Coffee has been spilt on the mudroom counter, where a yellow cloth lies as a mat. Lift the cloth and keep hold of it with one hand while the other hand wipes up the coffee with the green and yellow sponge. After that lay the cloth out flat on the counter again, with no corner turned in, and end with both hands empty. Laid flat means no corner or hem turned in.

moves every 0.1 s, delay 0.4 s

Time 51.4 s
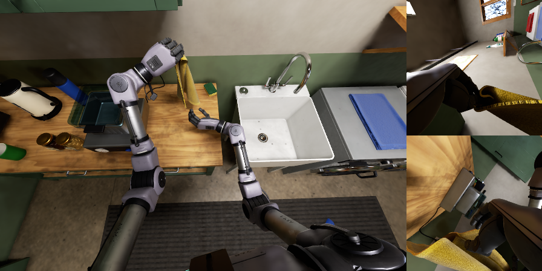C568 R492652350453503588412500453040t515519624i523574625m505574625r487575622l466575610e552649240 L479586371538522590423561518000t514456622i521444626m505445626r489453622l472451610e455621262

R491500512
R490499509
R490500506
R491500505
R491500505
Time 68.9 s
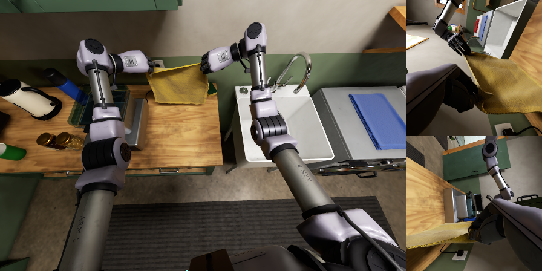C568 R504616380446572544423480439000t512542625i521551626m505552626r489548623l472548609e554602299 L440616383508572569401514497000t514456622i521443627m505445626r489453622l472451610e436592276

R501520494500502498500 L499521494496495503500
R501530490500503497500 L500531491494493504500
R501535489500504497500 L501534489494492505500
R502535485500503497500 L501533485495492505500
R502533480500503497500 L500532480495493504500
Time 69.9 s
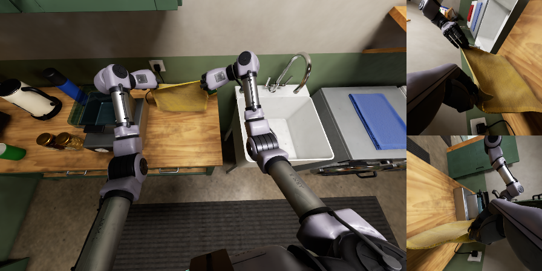C568 R504637370454576546419485444000t512542625i521551626m505552626r489548623l472548609e553621287 L440637373491580560402504480000t514456622i521444626m505445626r489453622l472451610e444613267

R502526471500502498500 L500525470
R502526470500502498500 L499525469499499501500
R502526470500502498500 L499524468
R502525471500502497500 L499523468
R502526471500502497500 L499524468
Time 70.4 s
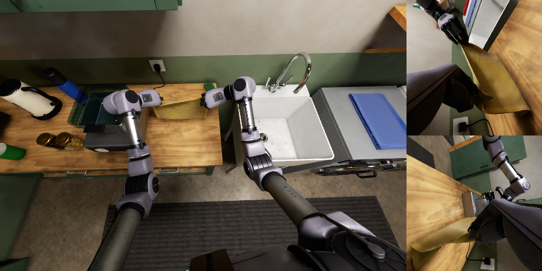C568 R505651355459579546416488446000t512542625i521551626m505552626r489548623l472548609e553635272 L441651357486582556403500474000t514456622i521444626m505445626r489453622l472452610e449629254

R502526471500502498500 L499524468
R502526470500502498500 L500524467
R502526470 L500523467499500500500
R502526470500502499500 L500522467
R502526471500502499500 L499522468499500500500
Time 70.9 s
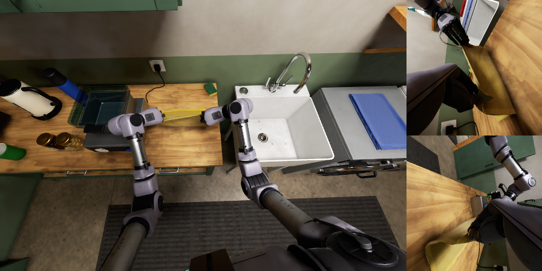C568 R505665339464581547415492448000t512542625i521551626m505552626r489548623l472548609e551644255 L441663341485582555404500474000t514456622i521444626m505445626r489453622l472451610e452640238

R502526470 L499522467498500500500
R502526470500501499500 L499521467497501499500
R502526471 L500521467495502498500
R502525472 L499520469494502498500
R503524474 L500520473494502498500
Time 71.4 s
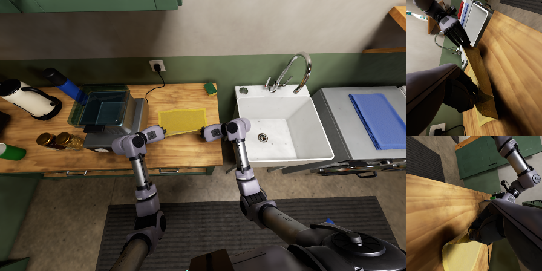C568 R505679324466582547414493450000t512542625i521551626m505552626r489548623l472548609e550649237 L441675323486583553403500474000t514456622i521444626m505445626r489453622l472451610e453648221

R503521477 L501521481495502498500
R502517481 L500521491495502498500
R501512485 L500518499496501498500
R501509489 L501516503497500499500
R502505493 L501514503497500499500
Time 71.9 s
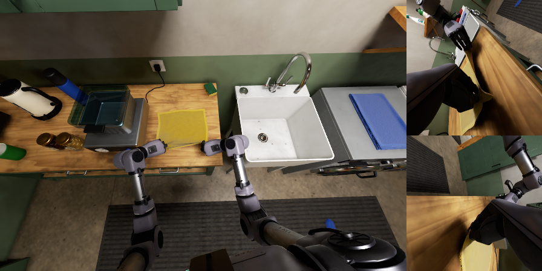C568 R506692310467582547413494450000t512542625i521551626m505552626r489548623l472548609e549650223 L442687308491588546403502477000t514456622i521443627m505445626r489453622l472451610e450650210

R502502497 L501512503
L500507502499500500500
hold
hold
hold
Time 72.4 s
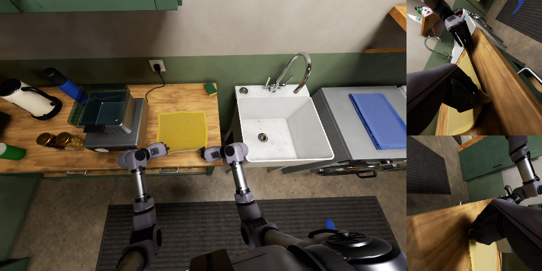C568 R506696305467582547413494450000t512542625i521551626m505552626r489546622l472548609e549650218 L442695309494591541402503478000t514456622i521443627m505445626r489453622l472451610e449650212

Rt509543473i498476487m500486493r500498498l499503501
Rt505517491i500497497m500504498r499509500l497513503
Rt502481500i502522500m500524500r498526501l494529501
Rt502467501i503527501m500529500r497532500l494530499
Rt503463500i503527499m500524499r498526498
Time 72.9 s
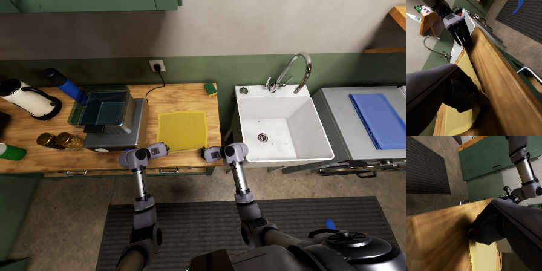C568 R506696305467582547413494450000t513542625i521551626m505552626r489547622l472549609e549650218 L442696309494591540402503478000t514456622i521444626m505445626r489453622l472451610e449650213

Rt501480500m500511499r499514498
Rt500495499i501506499r500504499
Rl500501500
R503500497
R508499493t500501500
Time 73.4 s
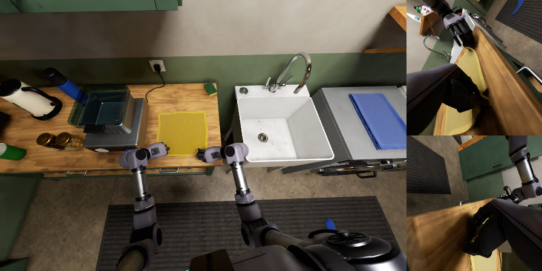C568 R506696305467582547413494451058t515509624i524582625m505583625r486583621l465582609e549650218 L442696309493591540403503478000t514456622i521444626m505445626r489453622l472451610e449650213

R513499488
R515498486
R518492488
R522483491
R526472496
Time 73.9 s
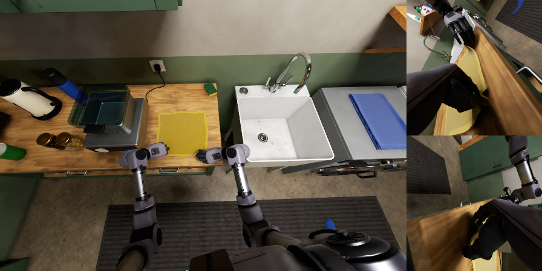C568 R509696302467582547413494451058t515510624i524583625m505583625r486583621l464583609e552651214 L442696309494591540403503478000t514456622i521444626m505445626r489453622l472451610e449650213

R526464502
R526461505
R524463506
R521467505
R515475504
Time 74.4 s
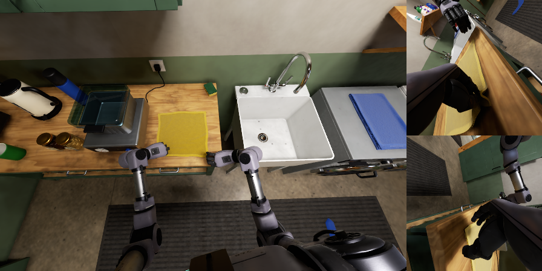C568 R521684298468582548413494451058t515511624i524583625m505583625r486583621l464583609e568651211 L442696309494591540402503478000t514456622i521444626m505445626r489453622l472451610e449650213

R510483502
hold
hold
hold
hold
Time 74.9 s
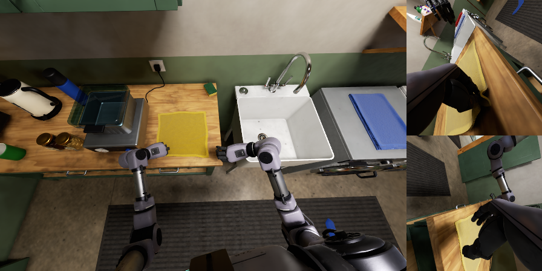C568 R531669300468582547413494451058t515511624i524583625m505583625r486583621l464583609e589647217 L442696309494591540403503478000t514456622i521444626m505445626r489453622l472452610e449650213

hold
R501500501
hold
hold
hold
Lt508461474
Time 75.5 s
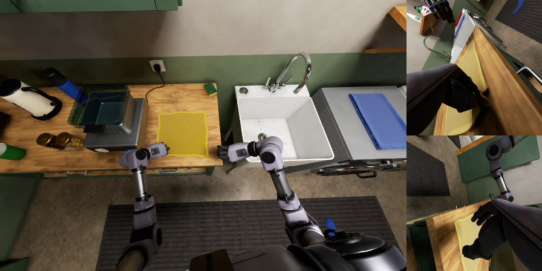C568 R531669300467582547413494451058t515511624i524583625m505583625r486583621l464583609e590647217 L442696309494591540403503478000t514456622i521444626m505445626r489453622l472451610e449650213

Lt505475486i499518491m500507495r499491501l499493501
Lt501507500i501493499m500487499r498479502l495477502
Lt500531503i502477499m500474499r497470501l493469500
Lt501537503i502475499m500476499r497472499l495477499
Li502479499m500484499r498484498
Lt500510500i501492500m500494500l499494499
hold
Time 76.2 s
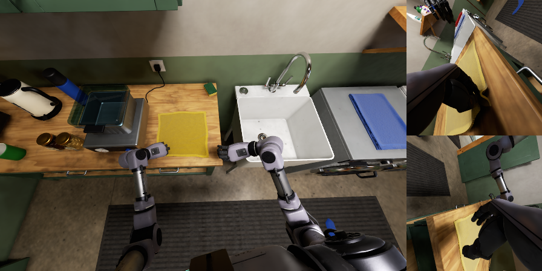C568 R532669300467582547413494451058t515511624i524583625m505583625r486583621l464583609e590646218 L442696309494591540403503478004t515457621i522440626m505438625r488439623l469437612e449650213

Lt500499500m500500501r500499500
Li500501500
L500499500
L499494499
L498487498
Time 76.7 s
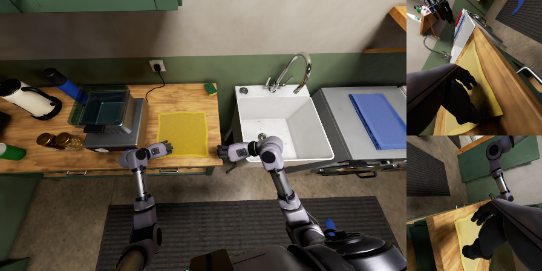C568 R532669300467582547413494451058t515511624i524583625m505583625r486583621l464583609e590646218 L442696309494591540402503478058t515490625i524416626m505417625r486417622l464417610e449650213

L497482497
L496479496
L493473493
L490468489
L486464485
L484463484
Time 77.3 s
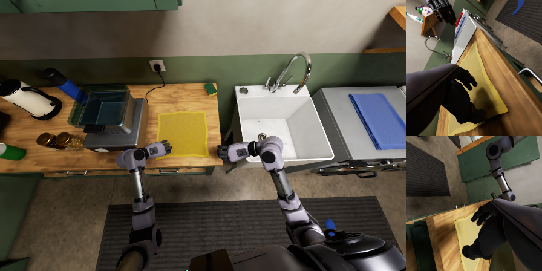C568 R531669300467582547413494451058t515511624i524583625m505583625r486583621l464583609e590646218 L442691308493591540402503478057t515489625i524417625m505417626r486417622l464417610e449650212

L484463484
L485467485
L489474488
L492482491
L496490495
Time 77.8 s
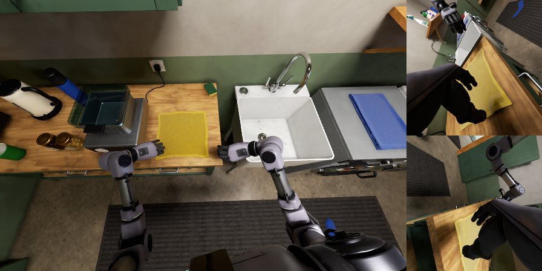C568 R532669300467582547413494451058t515511624i524583625m505583625r486583621l464583609e590646218 L436674302493591541403503478057t515489625i524417625m505417626r486417622l464417610e439649207

hold
hold
hold
hold
hold
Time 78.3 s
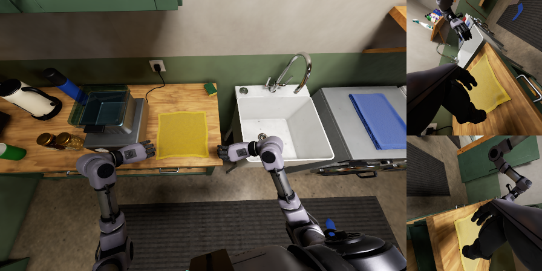C568 R531669300467582547413494451058t515511624i524583625m505583625r486583621l464583609e590646218 L430661296493591540402503478057t515490625i524417625m505417626r486417622l464417610e426647202

hold
hold
hold
hold
hold
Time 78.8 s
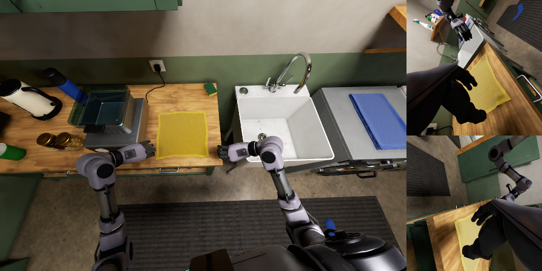C568 R532669300467582547413494451058t515511624i524583625m505583625r486583621l464583609e590646218 L430661296494591540402503478057t515490625i524417625m505417626r486417622l464417610e426647202

hold
hold
hold
hold
hold
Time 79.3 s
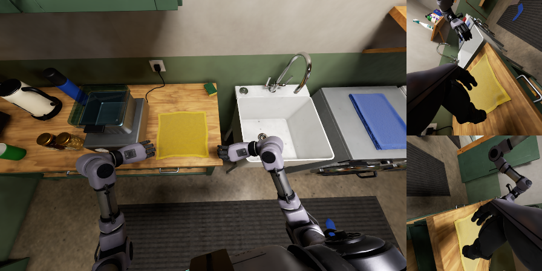C568 R532669300467582547413494451058t515511624i524583625m505583625r486583621l464583609e590646218 L430661296494591540402503478057t515490625i524417625m505417626r486417622l464417610e426647202

done
